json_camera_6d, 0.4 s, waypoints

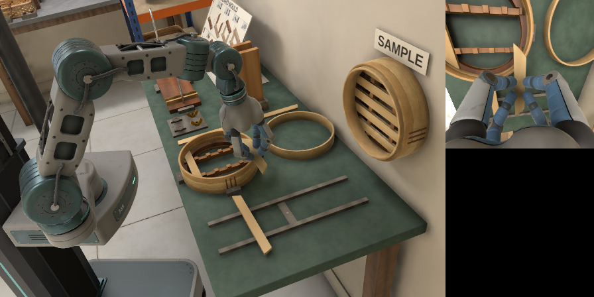R 77 2 1005, 30 74 61, 86 8 -51, 23, tips 0 -21 156, 21 0 156, 0 21 156, -21 0 156. Base. Camera 720, -15 -79 -59
{"arm": {"position": [0.077, 0.002, 1.005], "rotation": [0.422, -0.672, 0.608, 0.856, 0.075, -0.511], "gripper": 0.023, "thumb": [0.000, -0.021, 0.156], "index": [0.021, 0.000, 0.156], "middle": [0.000, 0.021, 0.156], "ring": [-0.021, 0.000, 0.156]}, "base": [0.000, 0.000, 0.000]}

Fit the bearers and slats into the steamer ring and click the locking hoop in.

{"arm": {"position": [0.040, -0.036, 1.081], "rotation": [0.395, -0.719, 0.572, 0.839, 0.029, -0.543], "gripper": 0.008, "thumb": [0.000, -0.010, 0.151], "index": [0.004, 0.000, 0.147], "middle": [0.000, 0.003, 0.146], "ring": [-0.003, 0.000, 0.146]}, "base": [0.000, 0.000, 0.000]}
